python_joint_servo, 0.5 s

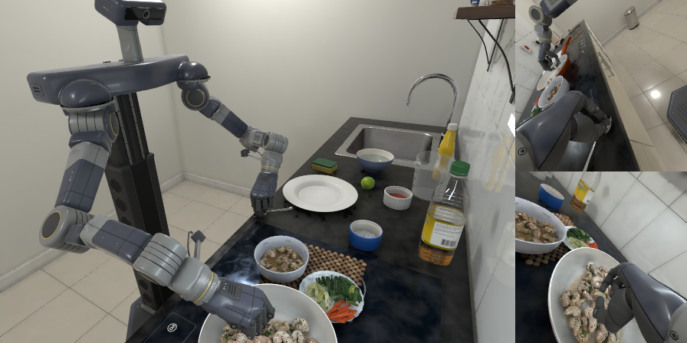R joints 50 59 -58 59 72 -56 -35, 654 -342 957, 16 7 -99, 89 42 17, 1, tips 18 34 107, 19 56 108, 7 45 64, -10 42 57, -21 41 52. L joints 40 47 -73 92 71 -76 -43, 446 50 929, 0 -1 -100, -13 99 -1, 0, tips 15 -45 123, 23 -49 125, 5 -47 124, -10 -42 59, -22 -41 54. Torso joints 640. Camera 869 -662 1489, -46 77 -44, 87 50 -3
right.servo_j([0.880, 1.026, -1.019, 1.022, 1.259, -0.974, -0.617])
right.gripper.move(0.001)
right.move_thumb(0.018, 0.034, 0.107)
right.move_index(0.019, 0.056, 0.108)
right.move_middle(0.007, 0.045, 0.064)
right.move_ring(-0.010, 0.042, 0.057)
right.move_little(-0.021, 0.041, 0.052)
left.servo_j([0.698, 0.825, -1.281, 1.611, 1.247, -1.322, -0.742])
left.gripper.move(0.000)
left.move_thumb(0.015, -0.045, 0.123)
left.move_index(0.023, -0.049, 0.125)
left.move_middle(0.005, -0.047, 0.124)
left.move_ring(-0.010, -0.042, 0.059)
left.move_little(-0.022, -0.041, 0.054)
torso.move(0.640)

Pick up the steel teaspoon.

right.servo_j([0.878, 1.026, -1.018, 1.018, 1.259, -0.970, -0.621])
right.gripper.move(0.012)
right.move_thumb(0.017, 0.024, 0.107)
right.move_index(0.018, 0.067, 0.108)
right.move_middle(0.007, 0.044, 0.066)
right.move_ring(-0.010, 0.042, 0.059)
right.move_little(-0.021, 0.041, 0.054)
left.servo_j([0.777, 0.718, -1.330, 1.768, 0.927, -1.253, -0.297])
left.move_thumb(0.018, -0.065, 0.113)
left.move_index(0.020, -0.038, 0.120)
left.move_middle(0.005, -0.040, 0.119)
left.move_ring(-0.010, -0.042, 0.058)
left.move_little(-0.021, -0.041, 0.053)
